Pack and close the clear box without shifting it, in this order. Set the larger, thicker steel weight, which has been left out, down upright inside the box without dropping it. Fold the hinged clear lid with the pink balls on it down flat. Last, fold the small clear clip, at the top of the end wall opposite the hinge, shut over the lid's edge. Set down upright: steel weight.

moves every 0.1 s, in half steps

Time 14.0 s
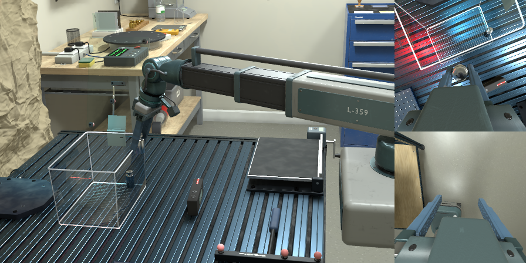C520 R723653681500600500598500479080e717590656 L452650630470594516547500588031e491590605

L498494501500504500500
L483494510500512500500
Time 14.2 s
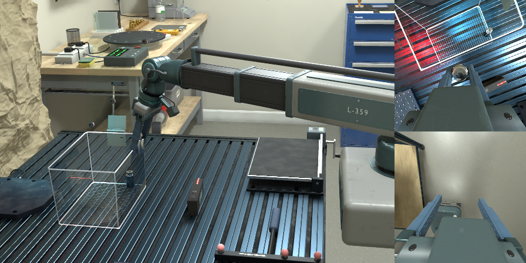C520 R723653681500600500598500479080e718590656 L451650631470594517549500587031e491590605

L468494522500520500500
L456496530500528500500
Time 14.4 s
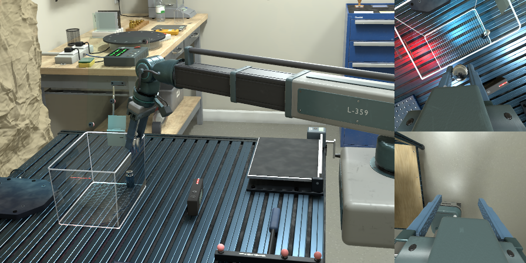C520 R723653681500600500598500479080e718590656 L447650633472594519556500583031e487590606

L450494535500534500500
L446494536501536502500
